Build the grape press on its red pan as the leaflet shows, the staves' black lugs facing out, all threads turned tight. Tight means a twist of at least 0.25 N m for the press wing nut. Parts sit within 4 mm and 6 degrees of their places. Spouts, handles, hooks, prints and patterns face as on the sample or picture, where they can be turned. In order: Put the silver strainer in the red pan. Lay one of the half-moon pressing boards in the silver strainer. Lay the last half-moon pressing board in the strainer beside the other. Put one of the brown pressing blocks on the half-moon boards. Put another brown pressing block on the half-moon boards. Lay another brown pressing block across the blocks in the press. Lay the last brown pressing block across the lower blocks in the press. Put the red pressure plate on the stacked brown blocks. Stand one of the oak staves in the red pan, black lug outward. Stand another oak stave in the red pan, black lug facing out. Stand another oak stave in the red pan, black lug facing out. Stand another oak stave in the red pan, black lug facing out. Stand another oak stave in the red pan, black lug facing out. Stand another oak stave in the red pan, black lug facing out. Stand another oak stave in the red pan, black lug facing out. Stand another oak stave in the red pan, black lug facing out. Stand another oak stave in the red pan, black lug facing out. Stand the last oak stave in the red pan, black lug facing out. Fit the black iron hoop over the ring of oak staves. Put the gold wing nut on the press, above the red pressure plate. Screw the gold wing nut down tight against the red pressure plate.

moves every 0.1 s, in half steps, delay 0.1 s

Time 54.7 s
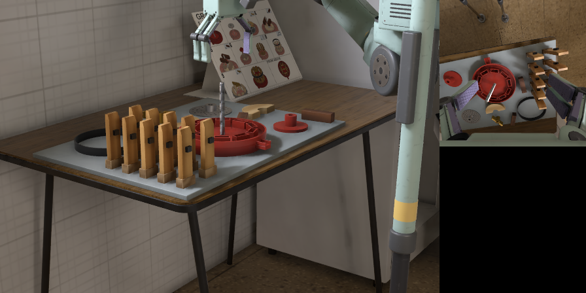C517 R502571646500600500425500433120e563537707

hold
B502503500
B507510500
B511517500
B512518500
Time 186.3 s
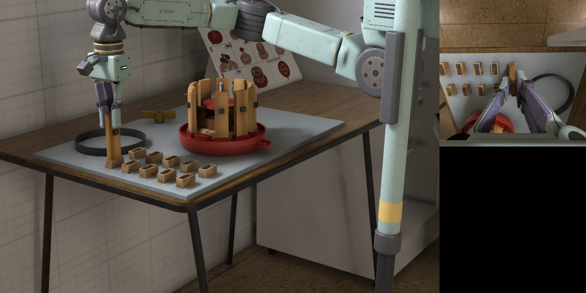C517 R439603643500600500421500561011e518555685

R504432501500504500500
R511416506500512500500
R541430521500538500500e531466522
R574462540500566500500e559476557
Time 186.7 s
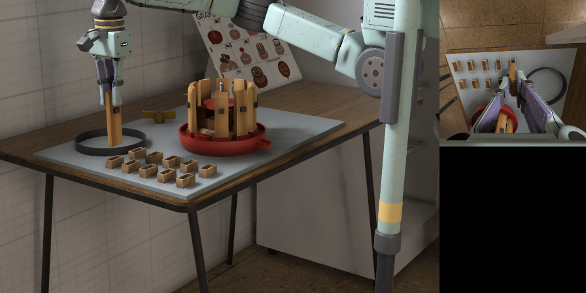C517 R441590643499600500425500566011e519549684

R593484549500582500500e577480572
R597488550500586498500
R597490550498588498500
R597492550498590498500
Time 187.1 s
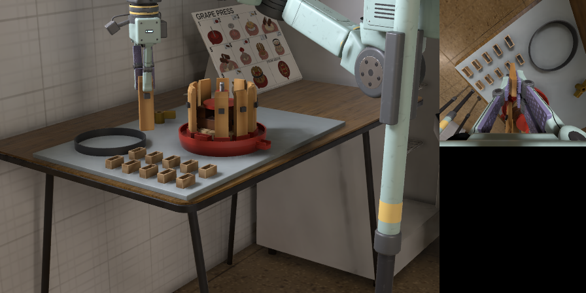C517 R460586653499600501474499597011e534544697

R597496550498588498500
R595502549498586498500
R588512544498580498500e593486535
R575524538500568498500e571518535
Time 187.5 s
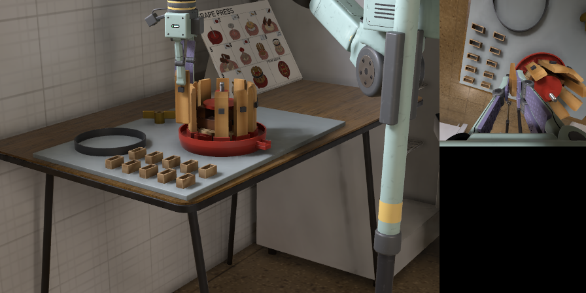C517 R483586664499600500543500590011e560538709

R544528524500542498500e538528525
R520528512500520498500e518522515
R506516503
R502506500
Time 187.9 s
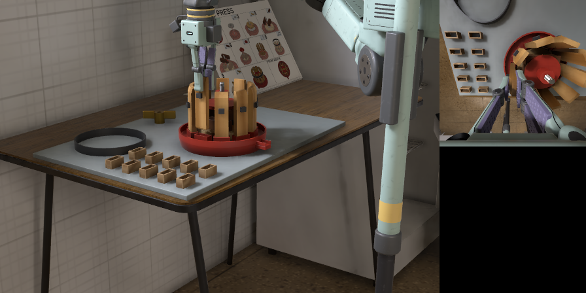C517 R489590667500600501560499580011e566542712

hold
hold
R500510500
R500520500
R500526500
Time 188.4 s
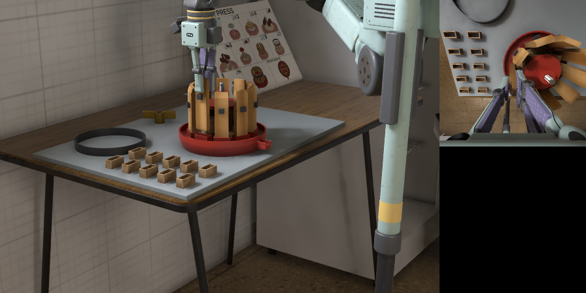C517 R489592667500600501560499580011e566543713

R500526500
R500524500
R500520500
R500512500
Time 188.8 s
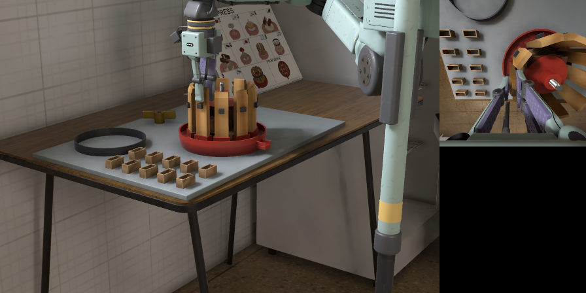C517 R489597667500600501560499580011e566545713

hold
hold
R500500500500500500513
hold
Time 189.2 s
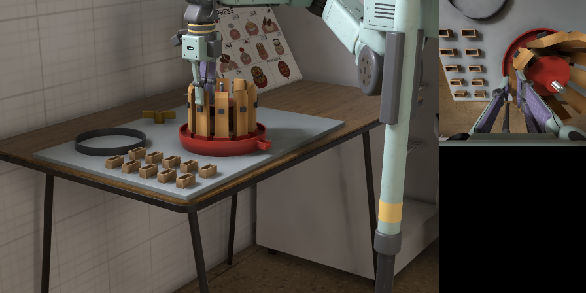C517 R489598667500600501560499580011e566546714

hold
hold
hold
hold
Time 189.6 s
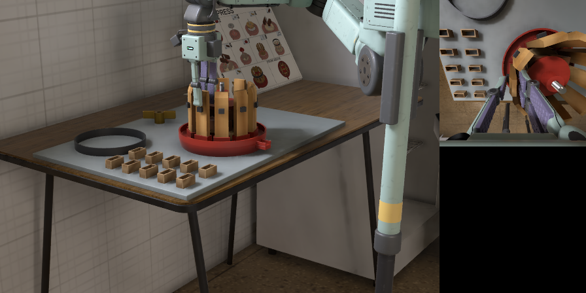C517 R489598667500600501560499580024e566546714

R500490500
R500470500
R498442502500502500497
R491414506500502500497
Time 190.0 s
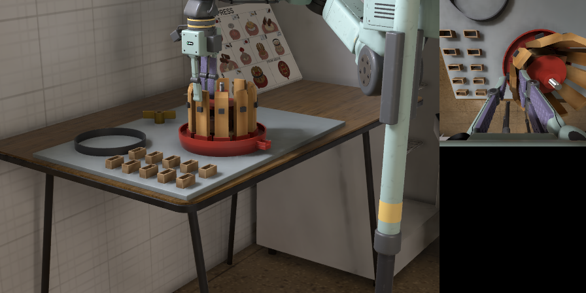C517 R489594667500600501560499580024e566544713

R470422519500508500500
R440466538500518500500
R420512553500526500500
R413542558500526500500
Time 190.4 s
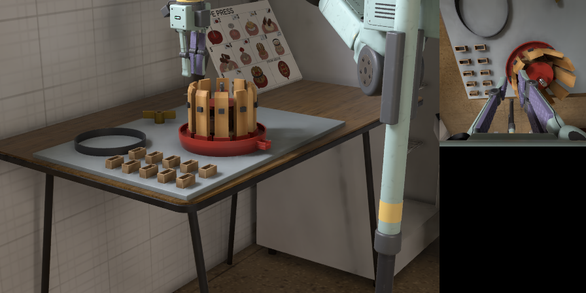C517 R478583675500600500569500573021e560539709

R415556554500526500500
R418562552500526500500
R422570551502524502500
R426578550502522502500
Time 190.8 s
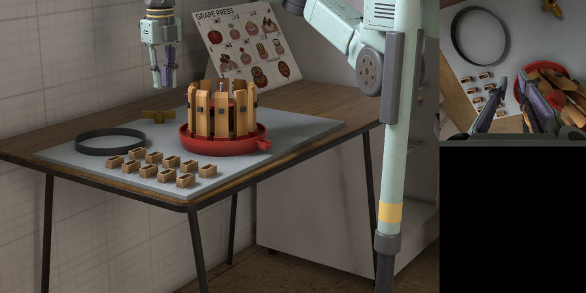C517 R461595686501600500581499559021e547545706

R438584540502520502500
R454588530502514502500
R470578519502508502500
R484556509
